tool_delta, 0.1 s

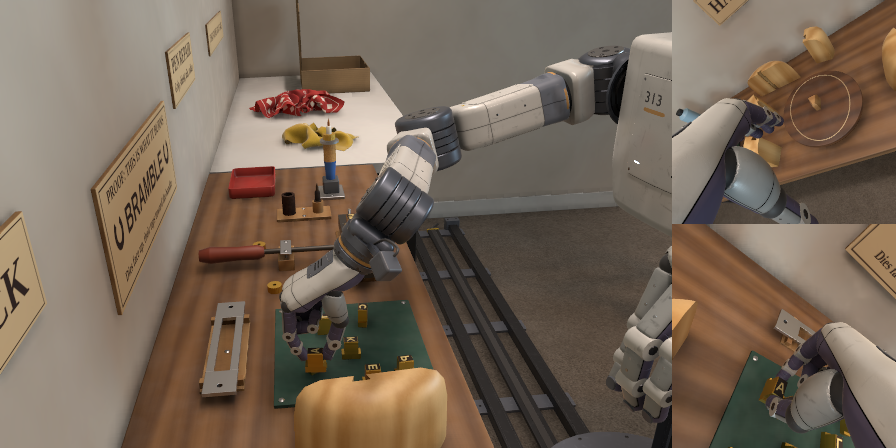R -43 475 641, 0 100 0, -100 0 -1, 6, tips 15 31 124, 16 61 125, 6 44 69, -10 40 62, -21 40 56. L 242 268 338, 0 100 0, 96 0 29, 96, tips 15 12 123, 21 -106 124, 4 -106 125, -13 -107 122, -28 -104 102. Base. Camera 539, -1 42 91, 100 3 0

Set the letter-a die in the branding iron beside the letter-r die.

R470495467501500500494t501513496i502487496m500500498r500500498l500500499 L500500500
